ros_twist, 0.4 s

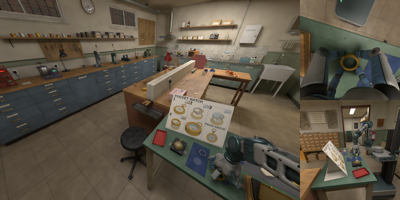R 449 80 18, 0 0 -100, 43 90 0, 54, tips 0 -37 157, 36 0 157, 0 37 157, -37 0 157. Base. Camera 10 219 658, 67 53 -52, 62 -78 0

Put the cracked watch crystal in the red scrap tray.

twist: {linear: {x: 0.000, y: 0.000, z: 0.023}, angular: {x: 0.00, y: 0.00, z: 0.00}}
gripper: {position: 0.063}
thumb: {thumb_x: 0.000, thumb_y: -0.004, thumb_z: 0.000}
index: {index_x: 0.010, index_y: 0.000, index_z: 0.000}
middle: {middle_x: 0.000, middle_y: 0.007, middle_z: 0.001}
ring: {ring_x: -0.004, ring_y: 0.000, ring_z: 0.000}
cmd_vel: {linear: {x: 0.000, y: 0.000}, angular: {z: 0.000}}
